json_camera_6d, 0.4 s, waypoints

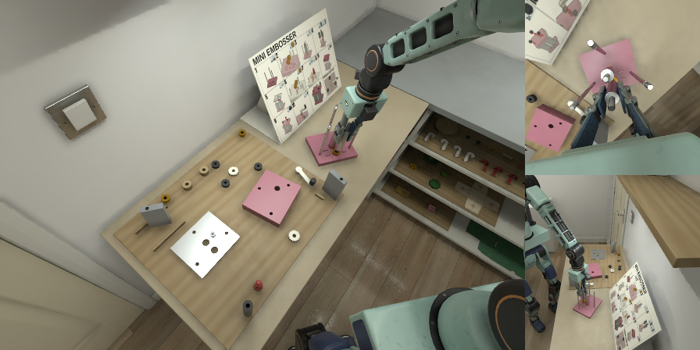R 253 -122 858, -7 48 87, 96 -20 19, 24. Base. Camera 743, 4 -56 -83
{"arm": {"position": [0.253, -0.122, 0.858], "rotation": [-0.265, -0.852, 0.451, 0.962, -0.200, 0.187], "gripper": 0.024}, "base": [0.000, 0.000, 0.000]}

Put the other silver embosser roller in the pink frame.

{"arm": {"position": [0.253, -0.119, 0.868], "rotation": [-0.265, -0.852, 0.451, 0.962, -0.199, 0.187], "gripper": 0.000}, "base": [0.000, 0.000, 0.000]}
